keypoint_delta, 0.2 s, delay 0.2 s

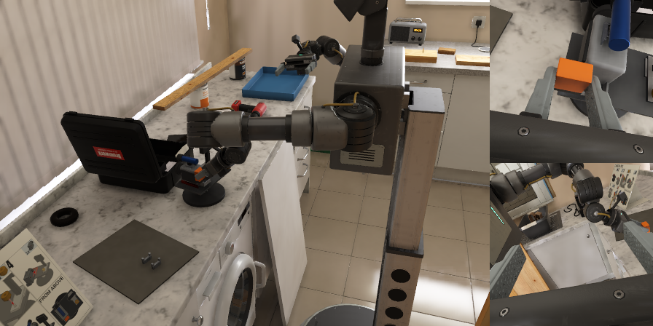R 150 570 1616, -42 7 -90, -89 17 43, 110. L -192 842 1363, -66 65 38, 49 0 87, 33. Base. Camera 1927, -2 51 86, 100 5 0

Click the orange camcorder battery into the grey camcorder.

R500501500 L510507533503498500508499518
